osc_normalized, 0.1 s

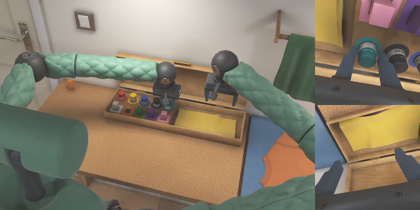R 742 -319 1004, 26 0 -97, 0 100 0, 90. L 834 -94 854, 26 1 -97, 0 100 1, 37. Base. Camera -289 -382 1882, 71 21 -67, 29 -96 0

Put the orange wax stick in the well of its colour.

[0.000, 0.000, 0.000, 0.000, 0.000, 0.000, -0.64, 0.001, 0.001, 0.059, 0.000, 0.000, 0.000, 0.33, 0.000, 0.000, 0.000]
